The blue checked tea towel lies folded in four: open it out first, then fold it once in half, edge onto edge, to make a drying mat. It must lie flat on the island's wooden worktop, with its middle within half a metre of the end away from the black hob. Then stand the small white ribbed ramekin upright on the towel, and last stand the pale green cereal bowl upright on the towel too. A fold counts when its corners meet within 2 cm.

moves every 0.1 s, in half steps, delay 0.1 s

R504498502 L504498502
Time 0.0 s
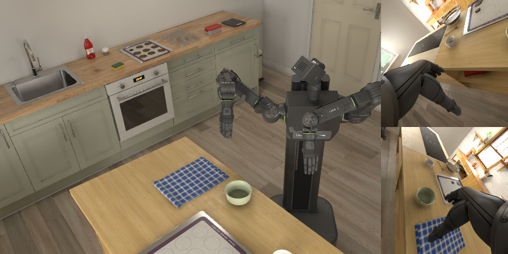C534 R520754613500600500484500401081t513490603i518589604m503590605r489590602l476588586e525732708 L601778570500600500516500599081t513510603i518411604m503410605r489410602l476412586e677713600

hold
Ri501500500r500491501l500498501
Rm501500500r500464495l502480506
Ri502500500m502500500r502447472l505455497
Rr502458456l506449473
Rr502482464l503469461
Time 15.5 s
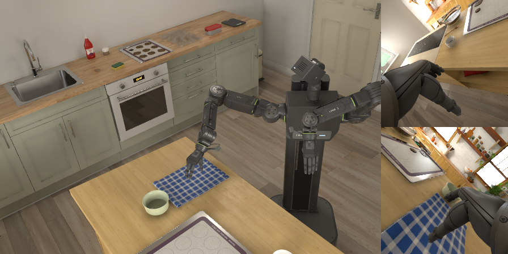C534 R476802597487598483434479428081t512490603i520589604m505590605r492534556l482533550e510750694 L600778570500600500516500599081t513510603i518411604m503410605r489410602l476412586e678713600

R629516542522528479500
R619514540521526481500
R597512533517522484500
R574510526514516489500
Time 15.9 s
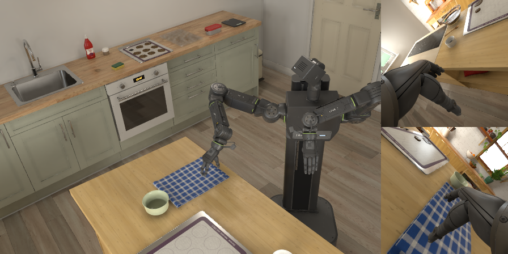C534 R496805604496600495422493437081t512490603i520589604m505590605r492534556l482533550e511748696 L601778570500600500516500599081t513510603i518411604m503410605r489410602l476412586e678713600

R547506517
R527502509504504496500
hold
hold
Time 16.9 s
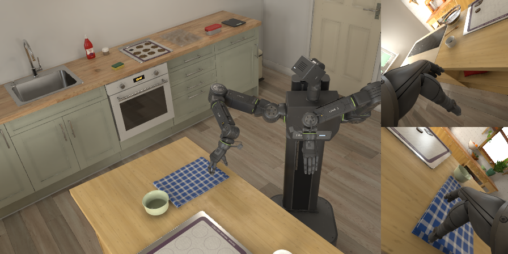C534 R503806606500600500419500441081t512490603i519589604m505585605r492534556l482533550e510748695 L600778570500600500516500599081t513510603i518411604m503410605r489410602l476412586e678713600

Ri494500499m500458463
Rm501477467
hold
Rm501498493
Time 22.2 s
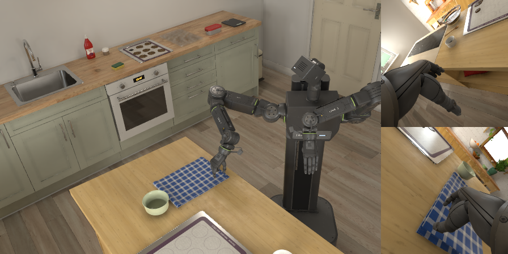C534 R503816606500600500419500441030t512510605i513569606m505537563r491534556l482533550e509750692 L600778570500600500516500599081t513510603i518411604m503410605r489410602l476412586e678713600

R504520502
R504516502
R504512502
hold
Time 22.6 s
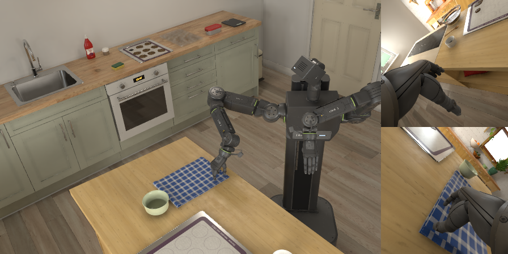C534 R503819606500600500419500441030t512510605i513569605m505537563r491534556l482533550e508751691 L600778570500600500516500599081t513510603i518411604m503410605r489410602l476412586e678713600

hold
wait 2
R502500501
R502504501
R502508501
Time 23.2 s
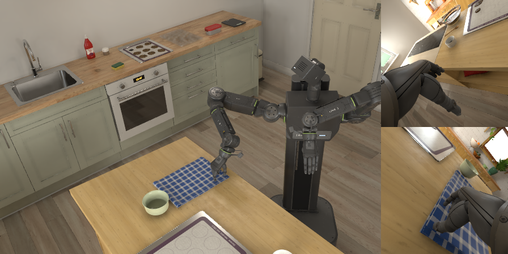C534 R503820606500600500419500441030t512510605i513569605m505537563r491534556l482533550e508751691 L600778570500600500516500599081t513510603i518411604m503410605r489410602l476412586e678713600

R502510501
R501510503
R502498501
hold
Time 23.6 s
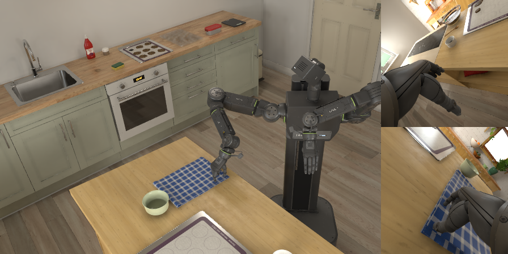C534 R503821606500600500419500441031t512510605i513569605m505537563r491534556l482533550e508752690 L601778570500600500516500599081t513510603i518411604m503410605r489410602l476412586e678713601

R502498501
hold
Rt501501500
hold
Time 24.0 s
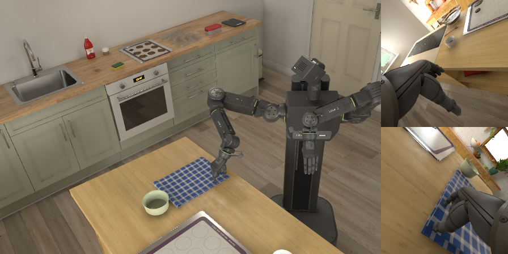C534 R503821606500600500419500441031t512509605i513568605m505537563r491534556l482533550e508752690 L600778570500600500516500599081t513510603i518411604m503410605r489410602l476412586e677713600

Rt501502500i500499500
Rt500503500i500498500m500500499
R498498499t501508499i501492499m500500498r500500499l500500499
R496498498t501513498i501487498m500500497r500500497l500500498
R495500497t501514498i501486498m500500497l501500498
R495500497t501512498i501488498m500500497r500500498l501501498
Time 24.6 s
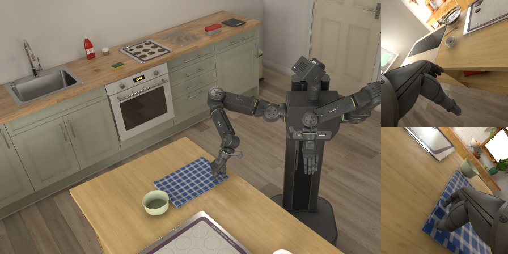C534 R503821606500600500419500441020t513517604i513562605m505537561r491534554l482533549e508752690 L601778570500600500516500599081t513510603i518411604m503410605r489410602l476412586e678713600

R495498497t500509499i501491499m500500497r500500498l501501498
R495498497t500507499i500493499r500500498
R496498496t500506499i500495499m500500497r500500498l500500498
R496498496t500506499i500495499r500500498l500500498
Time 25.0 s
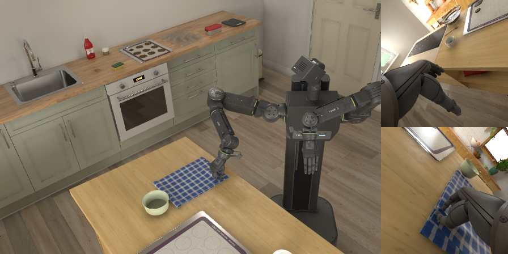C534 R502821605500600500419500441001t514529602i514549603m505537557r491534552l482534546e508752690 L600778570500600500516500599081t513510603i518411604m503410605r489410602l476412586e678713601

R496498496t500506499i501495499m500500498r500500498
R495498497m500500498r500501498l500500498
R495498497t500505499i500495499m500501498r500501498
R495498497t500506498i500494498l500501499
